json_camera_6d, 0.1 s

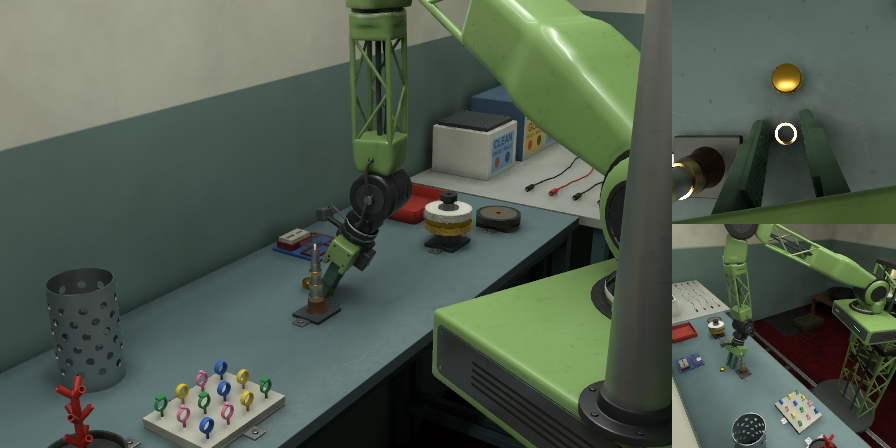R -21 128 1576, -42 76 50, 42 -33 85, 31. Camera 1483, -2 -93 -35
{"arm": {"position": [-0.021, 0.128, 1.576], "rotation": [-0.808, -0.562, 0.177, 0.417, -0.334, 0.845], "gripper": 0.031}}

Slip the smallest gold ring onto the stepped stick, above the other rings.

{"arm": {"position": [-0.021, 0.128, 1.577], "rotation": [-0.808, -0.562, 0.176, 0.417, -0.335, 0.845], "gripper": 0.010}}
